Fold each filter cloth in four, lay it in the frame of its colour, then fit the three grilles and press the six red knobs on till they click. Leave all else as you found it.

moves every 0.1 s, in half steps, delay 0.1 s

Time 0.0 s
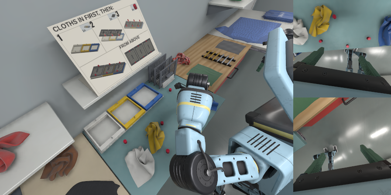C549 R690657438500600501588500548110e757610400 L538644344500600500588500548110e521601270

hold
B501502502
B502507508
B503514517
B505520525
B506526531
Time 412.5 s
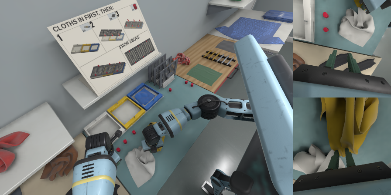C549 R490702317499600500597501522020e561633344 L445666295500600500572500430034e469600222

hold
hold
hold
R503504501502500499495
hold
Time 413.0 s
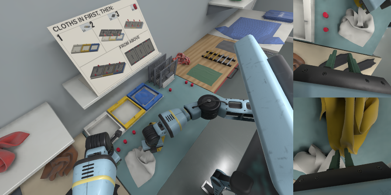C549 R490702317499600499597501522010e561633344 L445666295500600500572500430034e469600222

hold
hold
R501504502500500500497
hold
hold
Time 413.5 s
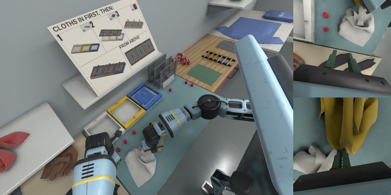C549 R490702317499600499597501522005e561633344 L445666295500600500572500430034e469600222

hold
R501502502502500499495
R501504502
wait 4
R501502502
R504502502
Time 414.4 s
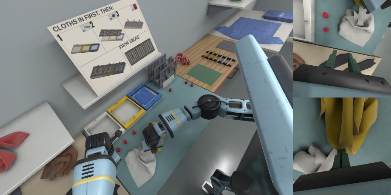C549 R490702317499600500597501522003e561633344 L445666295500600500572500430034e469600222

R508496505499498498500
R515490509499494498500
R524480511500488500500 L501500502
R528474515500482500500 L502500503
R529470517499476498500 L506500506
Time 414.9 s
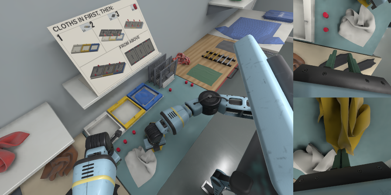C549 R494699319499600500596501529003e563631349 L445666295500600500572500430034e469600222

R528470518499472498500 L507502507
R523470518501470497500 L508504509
R521472518501470497500 L508504509
R521470518499468498500 L511502510
R522470517498466501500e516476530 L511502510
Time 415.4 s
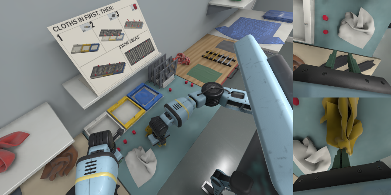C549 R501691324501600500584499554003e568627359 L447666298500600500572500430034e469600224

R521470518500468500500 L512502511
R520472521500468500500 L511504514
R520474521499466498500 L512506516
R522476524499466498500 L516504518e500496519
R521480527500468500500 L520506525e502494522
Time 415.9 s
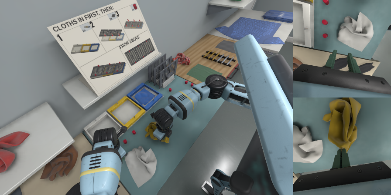C549 R507683329500600500563500577003e573621366 L450667301500600500572500430034e469600227

R521484529500468500500 L523508530e503496527
R522484531500466500500 L525508532
R522486531499468498500 L526508534
R520486532499468498500 L526510534
R520488532500466500500 L526510534
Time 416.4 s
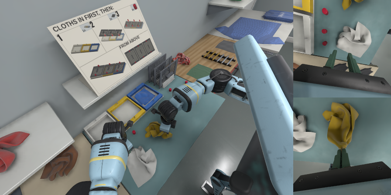C549 R513678338501600500537500593003e579619374 L457669310500600500572500430034e469599234

R520488532500466500500 L526510534
R520488532500468500500e525486522 L526510534
R518490533500468500500 L527510535
R518492536500466500500 L528512534e509498537
R516496537499468498500 L528516534
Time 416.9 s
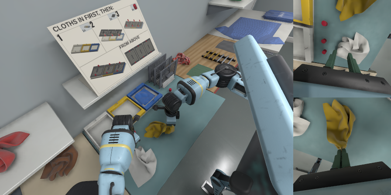C549 R518675348500600500502500600003e588616381 L465673320500600500572500430034e471601245

R515498540499468498500 L529516536500500500497
R514502538500468500500 L529518536
R514500538500468500500 L529516536
R513500536500468500500 L527516532
R512500535500470500500 L525514529
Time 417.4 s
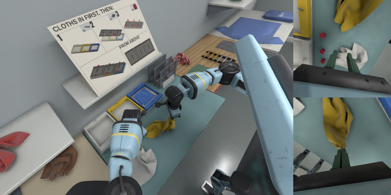C549 R522675357501600500475500597003e593616385 L472677329500600500572500430031e473603253

R510500527500478500500 L519512523
R506500517500486500500 L513510518e509498518
R502500511500492500500 L508504509
R500498504500496500500 L504500502
L501500502
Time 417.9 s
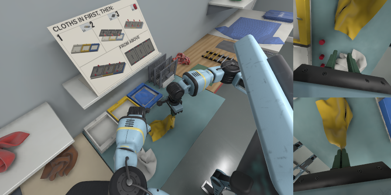C549 R524675363501600500460500592003e597617387 L476679334500600500572500430031e476604259

R500500500
hold
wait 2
L502502499
hold
L506506501500504500500
